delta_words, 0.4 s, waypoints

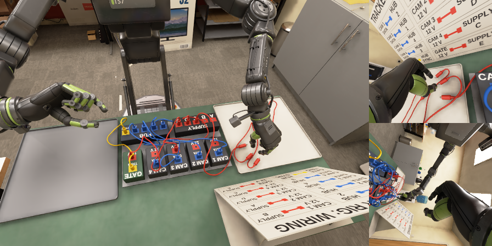R -191 341 247, 92 31 -25, 33 -22 92, 13, tips 15 27 124, 15 67 125, 6 43 74, -10 41 66, -22 39 59. L 294 562 280, 6 100 4, -64 0 76, 8, tips 16 -31 124, 15 -63 126, 6 -43 75, -10 -40 66, -21 -40 60. Base. Camera 625, 4 82 56, 100 -5 0

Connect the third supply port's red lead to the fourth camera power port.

R right 0 tipaway 0 close 1t500500500i500500500m500500500r500500500l500500500 L left 14 down 46 near 7 cw 1 open 1t500500500i500500500m500500500r500500500l501500499 B500500500
